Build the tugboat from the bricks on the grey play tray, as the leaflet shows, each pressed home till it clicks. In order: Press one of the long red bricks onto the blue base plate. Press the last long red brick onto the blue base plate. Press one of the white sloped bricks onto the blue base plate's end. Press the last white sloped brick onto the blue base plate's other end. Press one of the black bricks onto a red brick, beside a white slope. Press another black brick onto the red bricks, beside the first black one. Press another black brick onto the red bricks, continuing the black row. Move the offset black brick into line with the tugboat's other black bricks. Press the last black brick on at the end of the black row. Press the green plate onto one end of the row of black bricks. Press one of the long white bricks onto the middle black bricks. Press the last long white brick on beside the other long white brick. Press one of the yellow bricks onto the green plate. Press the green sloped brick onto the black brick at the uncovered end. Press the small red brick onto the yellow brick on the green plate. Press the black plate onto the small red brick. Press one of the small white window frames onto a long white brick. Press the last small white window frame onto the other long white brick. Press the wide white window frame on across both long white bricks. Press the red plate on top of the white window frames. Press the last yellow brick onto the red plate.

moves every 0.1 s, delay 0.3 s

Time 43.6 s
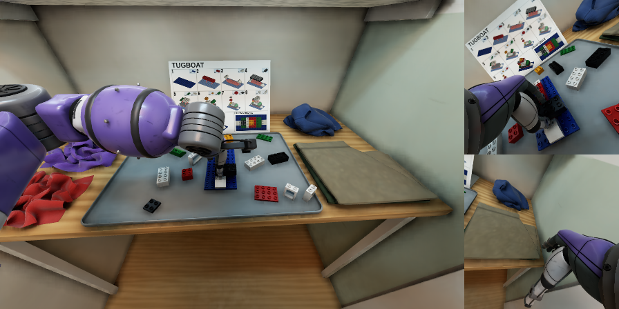C540 R614557287500600500547500588096t515488623i521606624m504606625r487607622e622532197 L492586329502600502505502400025t515473624i524434625m506433625r490457556e417534304 E521539

L500499499t500501500i500499500m500499500
L500491499t500501500i500498500m500498500
L502483503t500502500i500498500m500498500
L509481517500499500500t500508500i500492500m500492500r500501504e509488504
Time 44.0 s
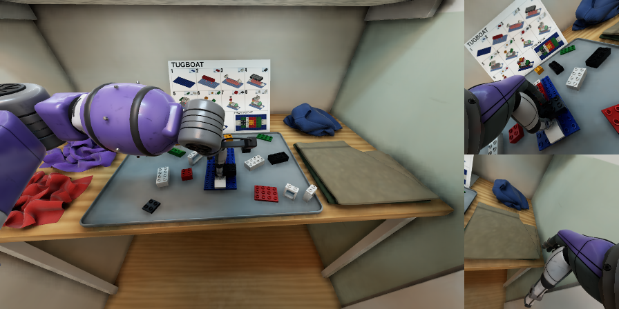C540 R614557287500600500547500588096t515488623i521606624m504606625r487607622e622532196 L492585329501600501505501400029t515476624i524432626m506432625r490457556e417534303 E521539

L518484534500498500500t500512500i500487500m500487500r500501505e521489509
L526491546499498501500t500516500i500484500m500483500r500501505e531495513
L529497552499498501500t500514500i500486500m500486500r500501505e537500514
L529503553500497500500t500509500m500492500r500501505e538500512
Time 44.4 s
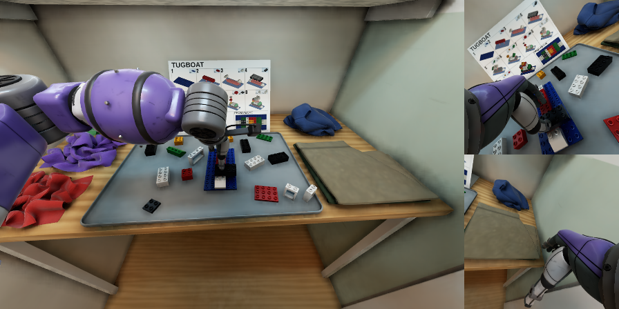C540 R614556287500600500547500588096t515488623i521606624m504606625r487607622e622532196 L495579333501600501506501400040t515481624i524426626m506426625r490458558e419531304 E521539

L528507551501497500500
L523511543501498500500
L519514535
L512514523501499500500
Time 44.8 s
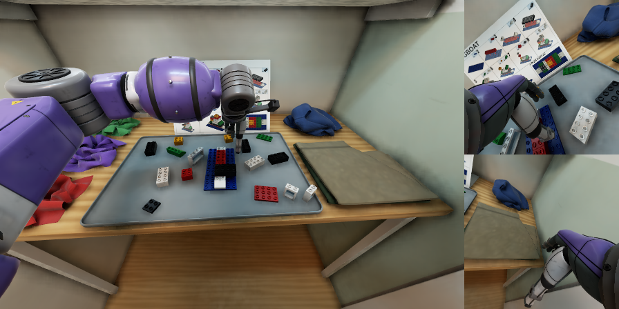C540 R614557287500600500547500588096t515488623i521606624m504606625r487607622e622532196 L506579354500600499510499400071t515496624i524410626m506410625r490460565e433530310 E521539

L507514512
L503510505
hold
hold
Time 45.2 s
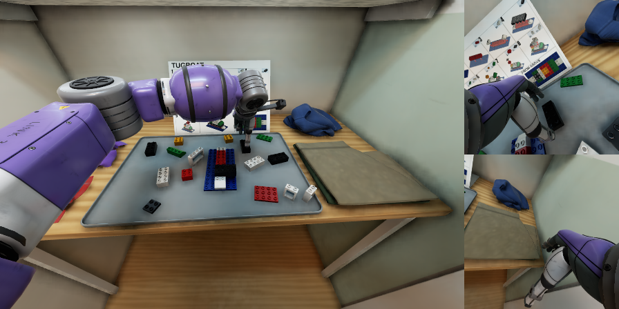C540 R614557287500600500547500588096t515488623i521606624m504606625r487607622e622532196 L513584367499600499511499401072t515497624i524410626m506410625r490460566e446533312 E521539

hold
L499504501
L499509501
L500515501500500499500
L500517500
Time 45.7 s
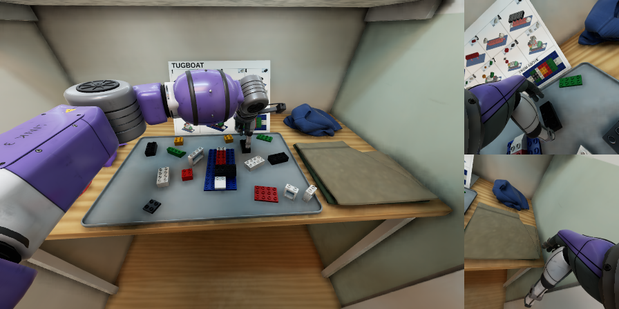C540 R614557287500600500547500588096t515488623i521606624m504606625r487607622e622532196 L514586368499600500511500401072t515497624i524410626m506410625r490460566e447535312 E521539

L500512500e499502500
hold
hold
hold
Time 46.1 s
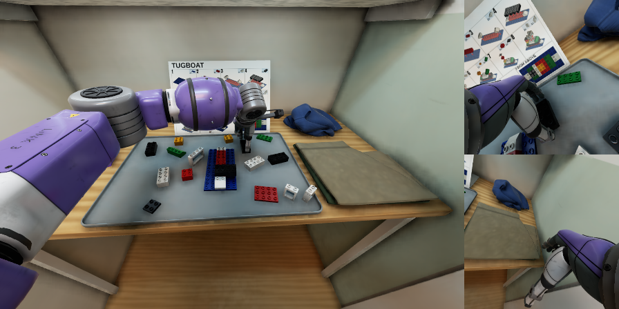C540 R614557287500600500547500588096t515488623i521606624m504606625r487607622e622532196 L513591368500600500511500401072t515497624i524410626m506410625r490460566e447538312 E521539

L500501500t500495500i500502500m500503500
L500502500t500493500i500504500m500505500
hold
Lt500494500i500504500m500505500
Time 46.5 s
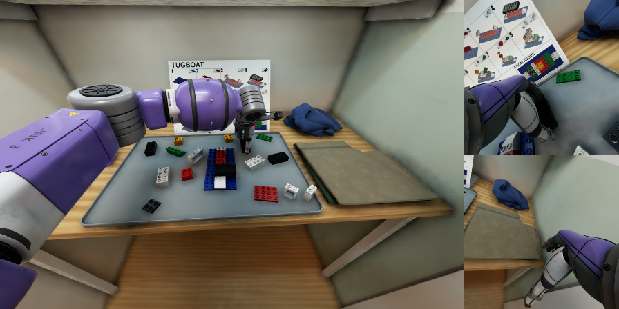C540 R614557287500600500547500588096t515488623i521606624m504606625r487607622e622532196 L514592368500600500511500401072t515497624i524410626m506410625r490460566e447537312 E521539

Lt500499500i500504500m500505500
L499499499i500504500m501500500
L499493498500502500500t501492500i499502500m500503499
L497487496500506500500t502474497i499509499m500510498r500500498
L494485492500513500500t503459491i498517498m499519496r500500497
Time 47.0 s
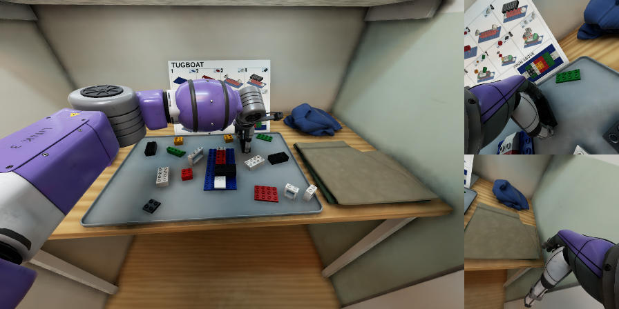C540 R614557287500600500547500588096t515488623i521606624m504606625r487607622e622532196 L514592368500600500511500401061t515491624i524414626m506415625r490460566e447537312 E521539

L490487487500520500500t503457488i499521497m500521495
L488488484500525500500t503457487i499523497m500523494r500500497
L487489482500528500500r500500497
L487490482500529500500m499524494e464495489
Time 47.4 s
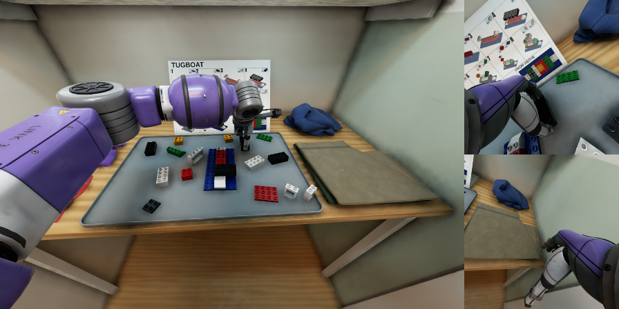C540 R614557287500600500547500588096t515488623i521606624m504606625r487607622e622532196 L512588366500600500502500400058t515488624i524415625m506415625r490459564e442535312 E521539

L487491481499529500500r500499497
L487491481499529500500
L487492482499530500500
L486493482499530500500t504457487r500499498
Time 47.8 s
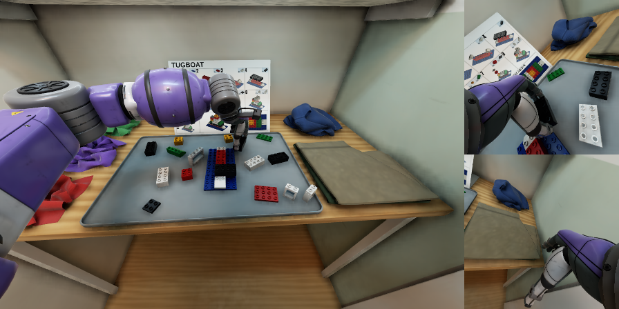C540 R614557287500600500547500588096t515488623i521606624m504606625r487607622e622532196 L507583359500600501464501407057t515488624i525416625m507415625r490459560e428534308 E521539

L486493482499529499500
L487493481499529499500
L487494481499529500500e484500490
L487496482499528500500e488500492
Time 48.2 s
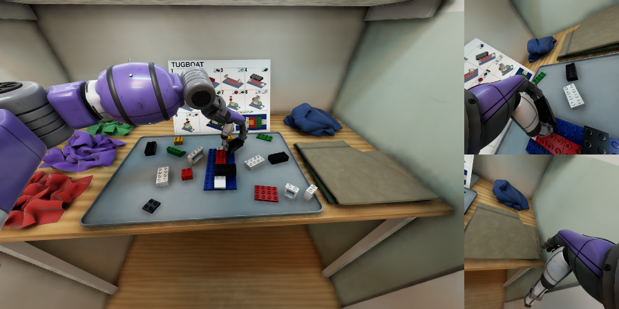C540 R614556287500600500547500588096t515488623i521606624m504606625r487607622e622532196 L502580352499600500432500426057t515488624i524416625m506415625r490458558e416534303 E521539

L487496483499527500500
L489499485499524500500
L491500488500520500500
L494503492500514500500
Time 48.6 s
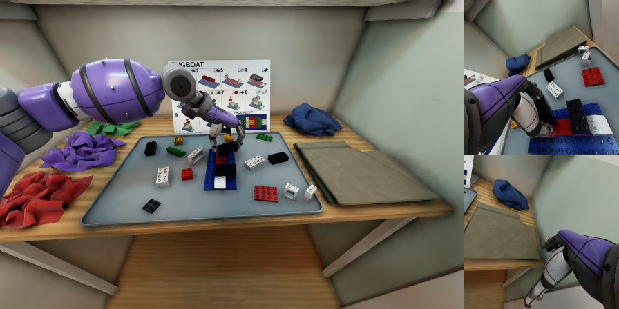C540 R614557287500600500547500588096t515488623i521606624m504606625r487607622e622532196 L496577343500600500406500465057t515488624i524416625m506415625r490458557e409534299 E521539

L497506494499508500500
L498505497499504501500
hold
hold
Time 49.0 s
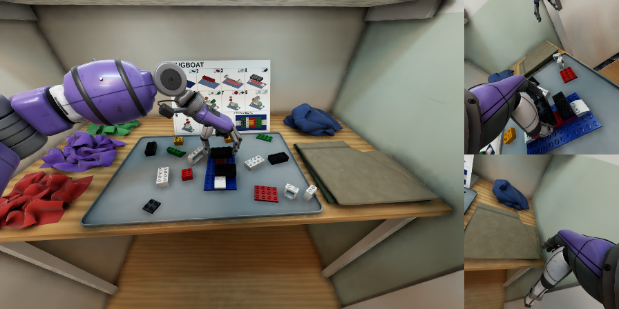C540 R614557287500600500547500588096t515488623i521606624m504606625r487607622e622532196 L492577338501600501400501493057t515488624i524416625m506415625r490458557e408536298 E521539

hold
L500505499499500500500
L499511498498500501500
L499513498
L500512499
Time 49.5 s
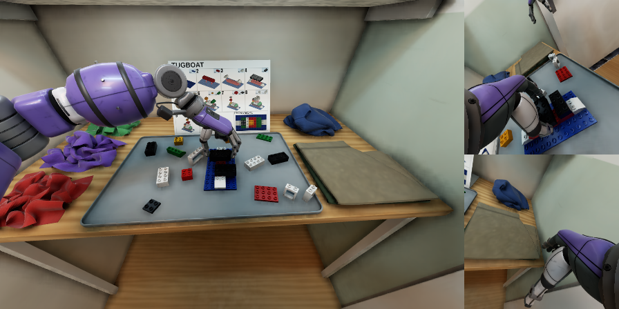C540 R614557287500600500547500588096t515488623i521606624m504606625r487607622e622532196 L492579337500600500400500496057t515488624i524416625m506415625r490458557e408537298 E521539

L500509499
L500507499
hold
hold
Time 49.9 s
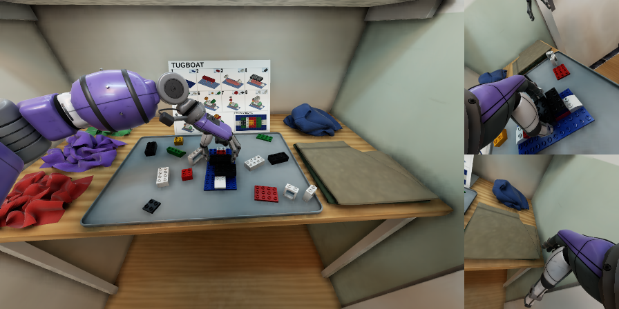C540 R614557287500600500547500588096t515488623i521606624m504606625r487607622e622532196 L492583337499600498400499496057t515488624i524416625m506415625r490458557e408538298 E521539

hold
L500504500
L500508500
L500512500
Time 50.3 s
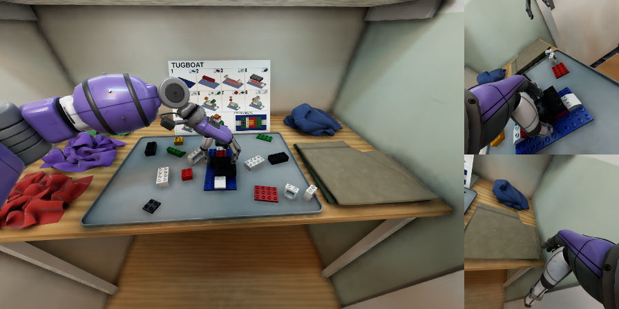C540 R614557287500600500547500588096t515488623i521606624m504606625r487607622e622532196 L492585337499600498400499496057t515488624i524416625m506415625r490458557e408539298 E521539

L500514500
L499513500
hold
hold
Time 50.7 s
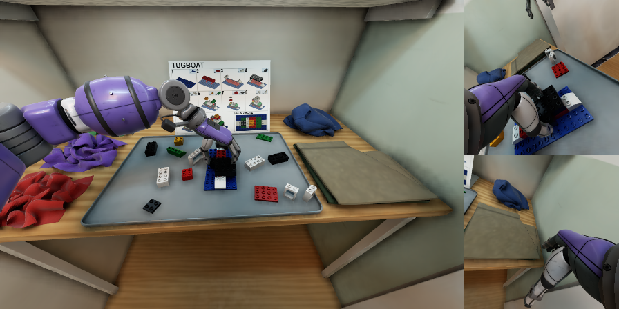C540 R614557287500600500547500588096t515488623i521606624m504606625r487607622e622532197 L492586337500600498400499496057t515488624i524416625m506416625r490458557e408540298 E521539

L499506500t501477496i499511499m500511498e498498499
L499500500t500499500i500500501m500500501
L499500500t500501500i500499500m500499500
L499499500t500501500i500499500m500499500
L499491500t500501500i500498500m500499500
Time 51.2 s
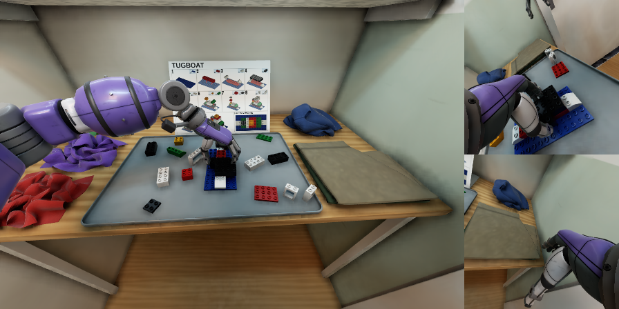C540 R614557287500600500547500588096t515488623i521606624m504606625r487607622e622532197 L492586337499600499400499496057t515489624i524416625m507416625r490458557e408539298 E521539

L498483501500498500500t500502500i500498500m500498500
L489478504500491500500t500510500i500492500m500492500r500501503
L478480508500484500500t500507500i499494500r500501505
L469487512500477500500t500504500i499498500m500497500r500501505
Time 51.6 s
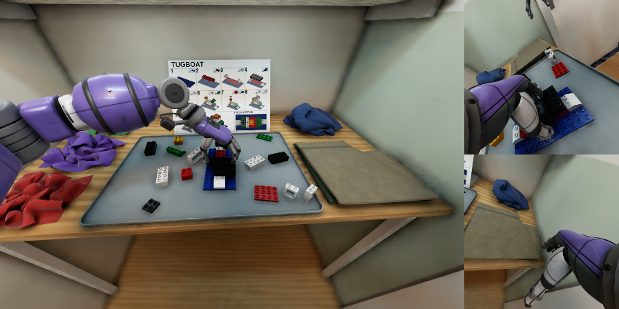C540 R614556287500600500547500588096t515488623i521606624m504606625r487607622e622532196 L492585336499600498400499496062t515491624i524414625m507414625r490458557e407538297 E521539

L465494515501473500500t500499500i500503500m500502500r500501505
L462499515501471500500i500503500m500503500r500501504
L462500515500471500500r500501503
L463502515500472500500t500499500r500500502
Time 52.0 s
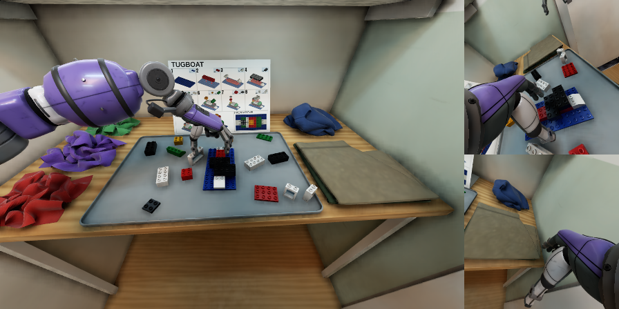C540 R614556287500600500547500588096t515488623i521606624m504606625r487607622e622532196 L484577339499600498403499476076t515498624i524407626m507407625r490459561e402536293 E521539

L462503515501472500500
L462503515501471500500
L463503515500472500500
L462505515500471501500
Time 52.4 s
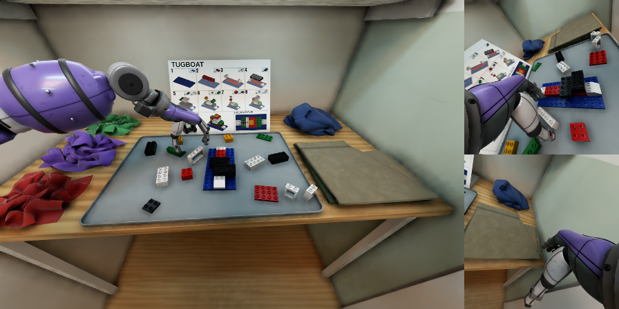C540 R614556287500600500547500588096t515488623i521606624m504606625r487607622e622532196 L468576346500600498421499438073t515497624i524410626m507409625r490460565e393536284 E521539

L463506515501471501500
L463506515501471501500
L463506515500472500500
L463507515500472501500
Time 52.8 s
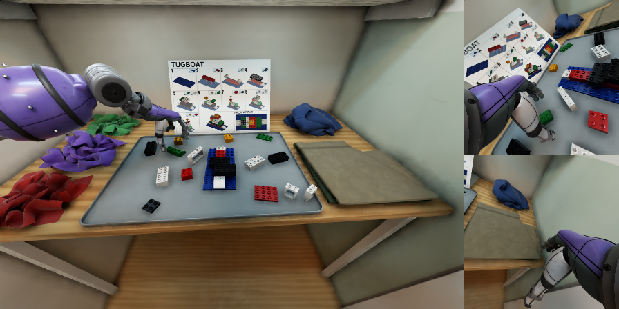C540 R614556287500600500547500588096t515488623i521606624m504606625r487607622e622532196 L452578352501600499453499412072t515497624i524410626m507409625r490460566e388536277 E521539

L465508514500473501500e499498500
L471508512501477501500e500498502
L476507510501481501500e501499502
L482508507500487501500
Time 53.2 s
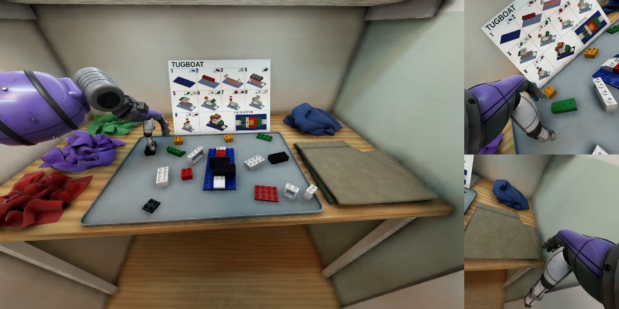C540 R614556287500600500547500588096t515488623i521606624m504606625r487607622e622532196 L436581358501600499492500400072t515497624i524410626m507409625r490460566e387537275 E521539

L488507505500491500500
L494505502500495500500
hold
hold
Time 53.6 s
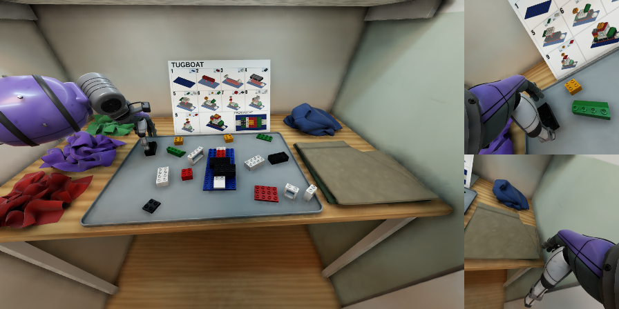C540 R614557287500600500547500588096t515488623i521606624m504606625r487607622e622532196 L426584362500600500520500402072t515497624i524410626m507409625r490460566e387536276 E521539

hold
L500505501
L500510501
L500514501
L500515500
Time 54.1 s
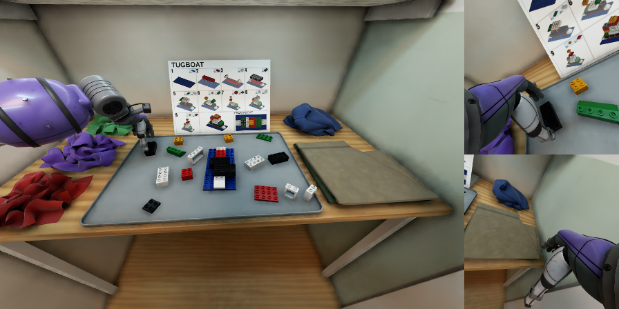C540 R614557287500600500547500588096t515488623i521606624m504606625r487607622e622532196 L424585363500600500525500403072t515497624i524410626m507409625r490460566e387537276 E521539

L500511500
hold
hold
hold
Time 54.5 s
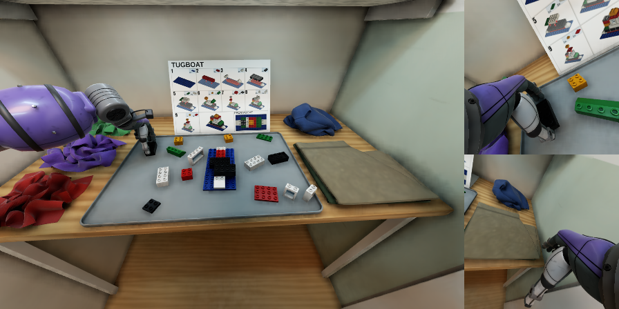C540 R614557287500600500547500588096t515488623i521606624m504606625r487607622e622532196 L424590363500600500525500403072t515497624i524410626m507409625r490460566e388537276 E521539

L500501500t500495500i500504500m500505500
hold
Lt500495500i500504500m500505500
Lt500495500i500504500m500505500
Lt500495500i500504500m500505500
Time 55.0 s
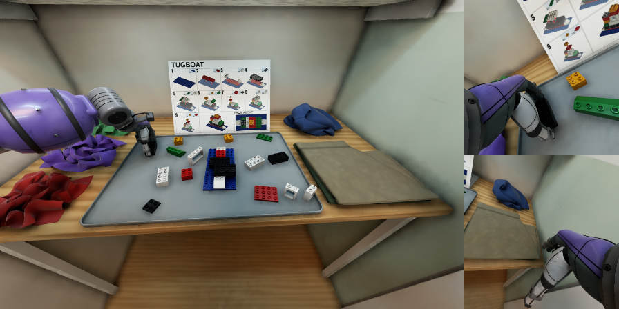C540 R614557287500600500547500588096t515488623i521606624m504606625r487607622e622532196 L424592363500600500524500403067t515494624i524412626m507412625r490460566e388538276 E521539

L500499499500501500500t500501500i500504500m499500500
L503492499500503500500t501485499i499506500m499506499r500500499
L508484498500506500500t502468495i499513499m499514497r500500497
L519480495500514500500t504455488i498520497m500521495
L529481492500522500500t503457489i499521497r500500497
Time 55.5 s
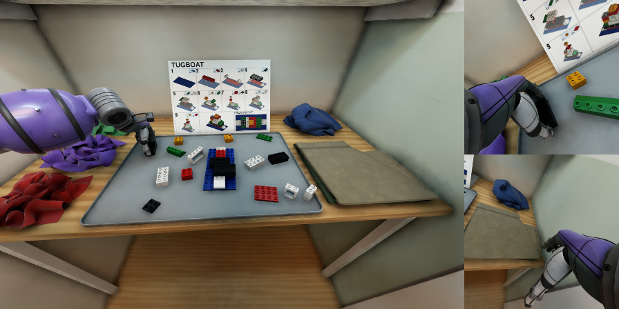C540 R614557287500600500547500588096t515488623i521606624m504606625r487607622e622532196 L424591363500600500523500403061t515493624i524416626m506416625r490460566e388538276 E521539

L536485490500528500500t503457488i499523496m500523494r500500497
L540488489500530500500
L542490488500531500500i498523496r500500497
L541491489500531500500
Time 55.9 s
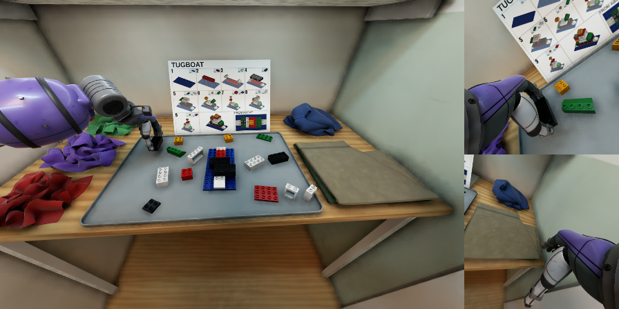C540 R614557287500600500547500588096t515488623i521606624m504606625r487607622e622532196 L433584361500600500501500400057t515489624i524417626m506416625r490460562e387537276 E521539

L540492489499531500500t504456487r500499497
L540493489499531500500e510496514
L541495489500531499500e512495516
L541495489500531499500r500499498
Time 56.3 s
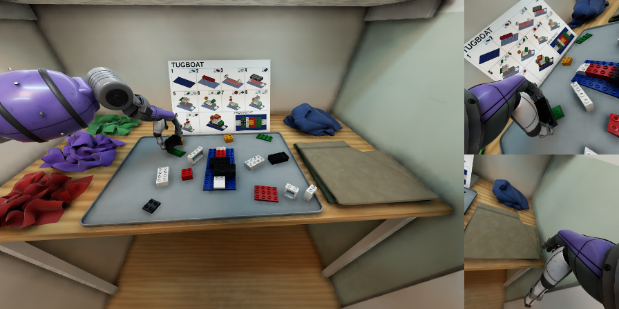C540 R614557287500600500547500588096t515488623i521606624m504606625r487607622e622532196 L450580356499600501457500410057t515489625i524417626m507417625r490459559e389536278 E521539

L541496489500531500500
L541496489500531500500
L540497489499530500500
L539498489499530499500
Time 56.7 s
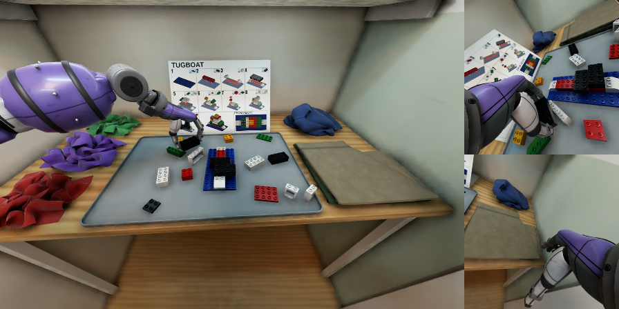C540 R614557287500600500547500588096t515488623i521606624m504606625r487607622e622532196 L468577351500600500422500438057t515489625i524417626m507417625r490458556e394535285 E521539

L534500491500526499500e524500520
L529502492500522500500e523499517
L519504495500514500500
L512506496500509500500
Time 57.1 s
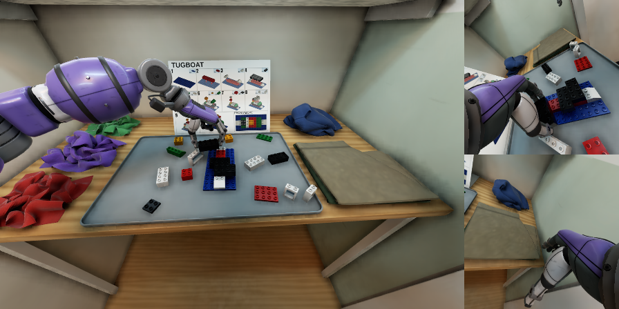C540 R614557287500600500547500588096t515488623i521606624m504606625r487607622e622532196 L482576348500600500404500471057t515489625i524417626m507417625r490458556e404536295 E521539

L505506498500504500500
hold
hold
hold
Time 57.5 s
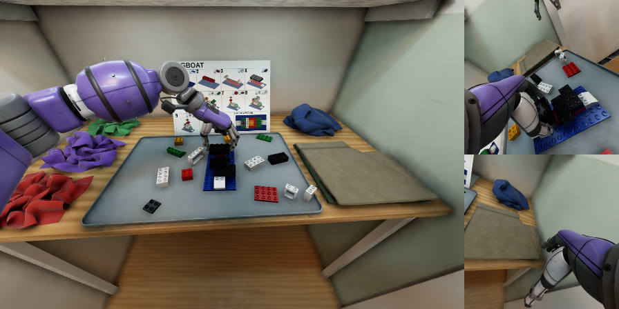C540 R614557287500600500547500588096t515488623i521606624m504606625r487607622e622532196 L492579345500600500400500496057t515489625i524417626m507417625r490458556e411536300 E521539

L499505500
L499510499499500500500
L499513499
L499512499
L499510499t505456487r500499500
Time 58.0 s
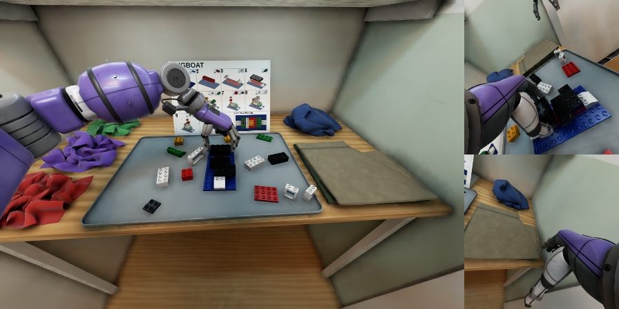C540 R614557287500600500547500588096t515488623i521606624m504606625r487607622e622532196 L492580345500600500400500496057t515489625i524417626m507417625r490458556e411537300 E521539

L500507499
hold
hold
hold
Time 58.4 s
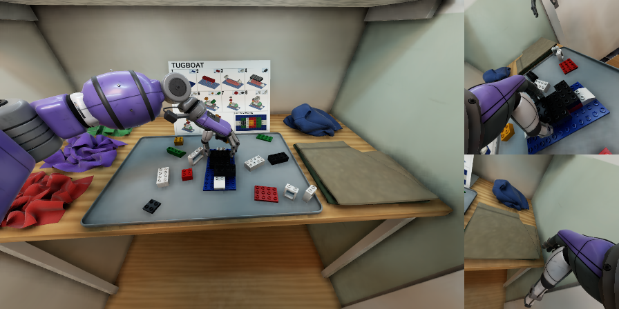C540 R614557287500600500547500588096t515488623i521606624m504606625r487607622e622532196 L491585344500600499400500496057t515489625i524417626m507417625r490457556e411539300 E521539

L500504500
L500508500
L500512500
L500515500
hold
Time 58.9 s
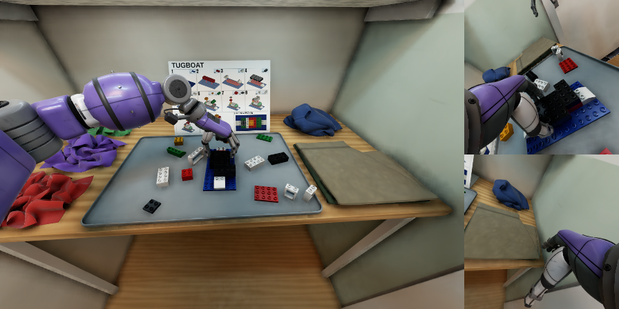C540 R614557287500600500547500588096t515488623i521606624m504606625r487607622e622532196 L491585345500600499400500496057t515489625i524417626m507417625r490457556e411539300 E521539

L499513500499500501500
hold
hold
L499506500t501476497i499511499m499511498
L499500500t500499500i500500501m500501500
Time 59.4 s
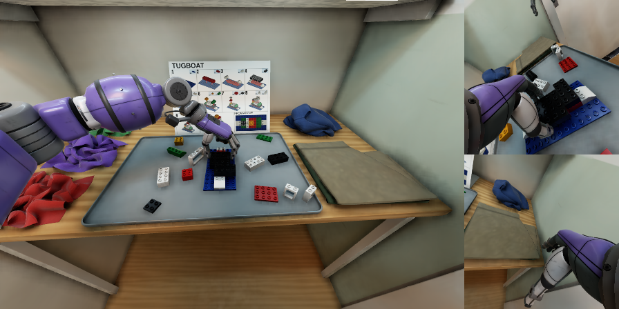C540 R614557287500600500547500588096t515488623i521606624m504606625r487607622e622532197 L492586345500600500400500496057t515490624i524418625m507418624r490457556e411540300 E521539

L499500500t500501500i500499500m500499500
L499499500t500501500i500499500m500499500
L499492500t500501500i500499500m500499500
L500483498t500502500i500498500m500498500e499491500
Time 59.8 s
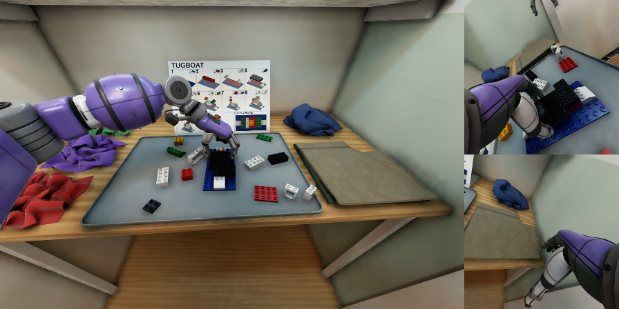C540 R614557287500600500547500588096t515488623i521606624m504606625r487607622e622532196 L491586344500600499400500496060t515491624i524416626m507416625r490457556e411540300 E521539

L505478486t500509499i500492500m500492500r500502504e495488497
L508478473501501500500t500506500i500493500r500501505
L510487466t500503500i500497500m500496501r500501505
L509498466t500499500m500501500r500501505
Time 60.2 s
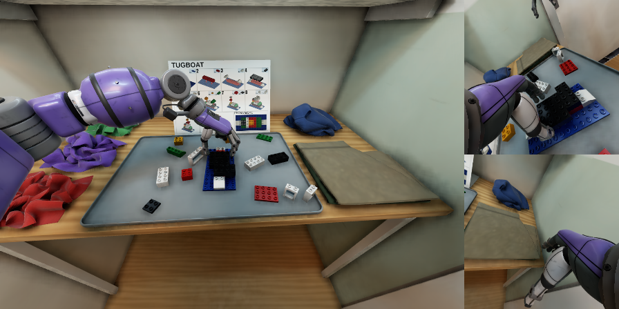C540 R614557287500600500547500588096t515488623i521606624m504606625r487607622e622532196 L491581343500600499400500496065t515493624i524414626m507414625r490457556e411538300 E521539

L507507477t500498500r500501505
L504511487500501500500r500501504
L501508495
L500503499
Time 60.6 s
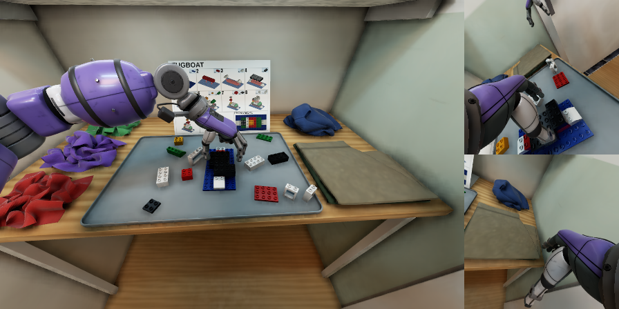C540 R614557287500600500547500588096t515488623i521606624m504606625r487607622e622532196 L495577330500600500400500496074t515498624i524409626m507409625r490459563e407535297 E521539

hold
hold
L500509500
L499516500500499500500t500499500
L499517500
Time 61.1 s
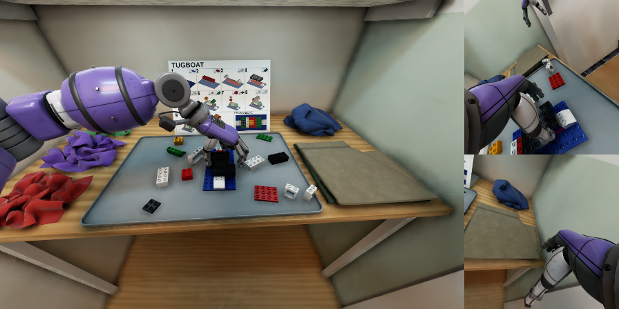C540 R614557287500600500547500588096t515488623i521606624m504606625r487607622e622532196 L496580328500600500400500497073t515497624i524409626m507410625r490460566e407537297 E521539

L500511500
L500506500
L500502500
hold
